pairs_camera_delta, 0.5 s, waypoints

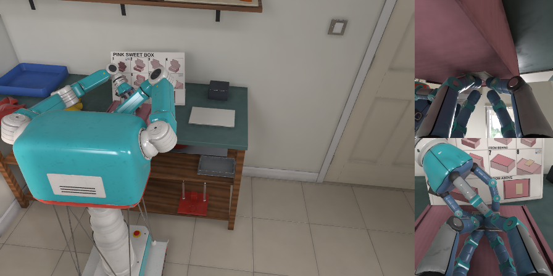R -397 -164 1554, 13 -39 91, 65 73 22, 6, tips 0 -10 123, 9 0 122, 0 9 122, -9 0 122. L -384 -182 1606, 59 80 12, -1 -15 99, 16, tips 0 13 122, 13 0 122, 0 -16 123, -16 0 123. Base. Camera 983, 3 -77 -63

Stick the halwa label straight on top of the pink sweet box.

R: position x=-2 y=+3 z=-16 grip=-6 thumb thumb_x=+0 thumb_y=+0 thumb_z=+0 index index_x=+0 index_y=+0 index_z=+0 middle middle_x=+0 middle_y=-2 middle_z=-1 ring ring_x=-3 ring_y=+0 ring_z=+1 | L: position x=+0 y=+3 z=+3 rotation rx=-0.1 ry=-0.3 rz=+0.2 grip=+12 thumb thumb_x=+0 thumb_y=+13 thumb_z=+4 index index_x=+11 index_y=+0 index_z=+4 middle middle_x=+0 middle_y=+0 middle_z=+0 ring ring_x=-1 ring_y=+0 ring_z=+0 | base forward=+0 left=+0 turn_left=+0.0
